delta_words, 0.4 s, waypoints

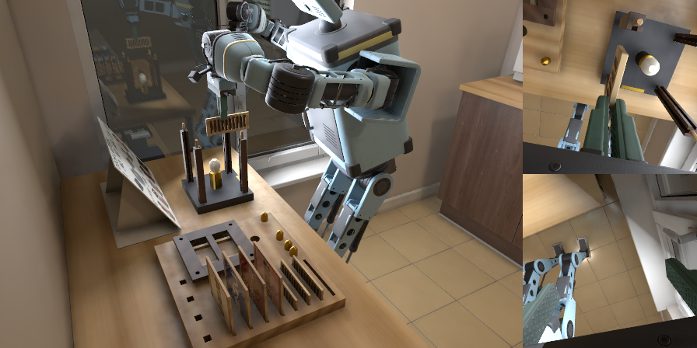R -92 412 1637, 0 100 0, -31 0 95, 110. L -121 431 1126, 0 100 0, -43 0 90, 5. Base. Camera 757, -1 49 87, 100 1 0

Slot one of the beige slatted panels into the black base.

R right 0 tipaway 0 L left 28 down 26 away 4 tipaway 0 close 4 B500499500
